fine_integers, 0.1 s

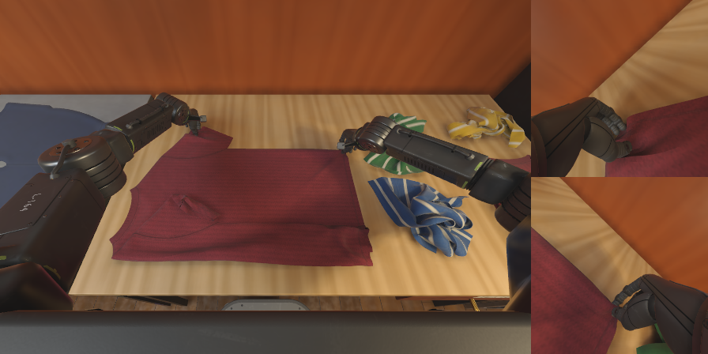R 598 -257 811, 1 0 -100, 100 0 1, 0, tips 14 41 101, 19 51 106, 1 46 104, -11 42 102, -23 44 92. L 715 250 793, 0 0 -100, -100 -5 0, 18, tips 12 -25 104, 17 -55 105, 3 -57 105, -11 -54 103, -23 -55 92. Base. Head 0 56. Camera 123 -1 1371, 56 0 -83, 0 -100 0
59827,-25727,81143,22199,22213,97,0,1402,4088,10141,1926,5106,10583,71,4580,10434,-1084,4249,10248,-2293,4391,9185,71542,25034,79323,22754,-21646,45,1767,1225,-2525,10428,1731,-5450,10473,347,-5653,10489,-1063,-5403,10267,-2335,-5545,9214,0,0,0,6,9792

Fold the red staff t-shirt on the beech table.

59906,-25689,81103,22204,22216,81,0,1955,7129,7814,1586,2522,9306,366,3674,9907,-1086,4252,10252,-2285,4387,9185,71565,25113,79001,22744,-21641,4,0,1425,-4224,9828,1731,-4750,10273,346,-5232,10325,-1062,-5150,10259,-2323,-5333,9209,2,1,0,6,9790
